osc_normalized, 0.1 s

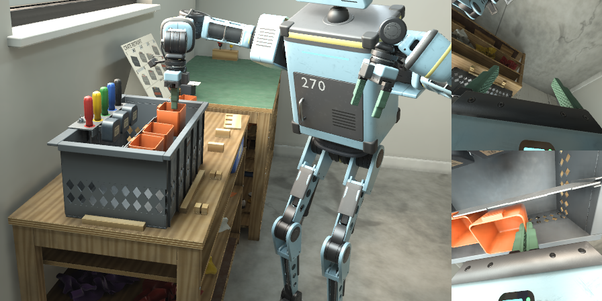R 485 -359 260, -1 0 -100, -86 -51 1, 2. L 368 249 364, 16 -13 -98, 63 78 0, 110. Base. Camera 1611 726 703, -74 -57 -36, -62 78 5

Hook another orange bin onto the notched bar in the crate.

[0.004, -0.014, -0.005, 0.000, 0.000, 0.000, 1.00, 0.000, 0.000, 0.000, 0.000, 0.000, 0.000, -1.00, 0.000, 0.000, 0.000]
